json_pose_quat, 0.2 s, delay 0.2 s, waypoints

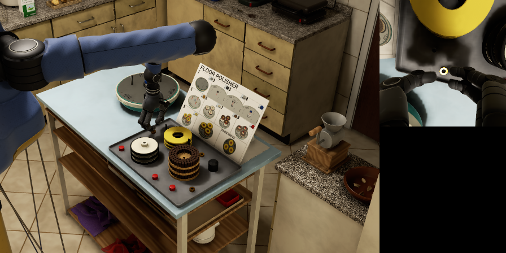R 692 -277 42, -1 1 -100, -99 13 1, 24, tips 0 -24 158, 15 23 160, -15 23 160. Base. Camera -885 -1337 1393, 71 40 -58, 49 -87 1
{"arm": {"position": [0.692, -0.277, 0.042], "rotation": [0.001, 0.661, -0.750, -0.004], "gripper": 0.024, "thumb": [0.000, -0.024, 0.158], "index": [0.015, 0.023, 0.160], "middle": [-0.015, 0.023, 0.160]}, "base": [0.000, 0.000, 0.000]}

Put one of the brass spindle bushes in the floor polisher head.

{"arm": {"position": [0.691, -0.278, 0.024], "rotation": [-0.001, 0.660, -0.751, -0.004]}, "base": [0.000, 0.000, -0.001]}
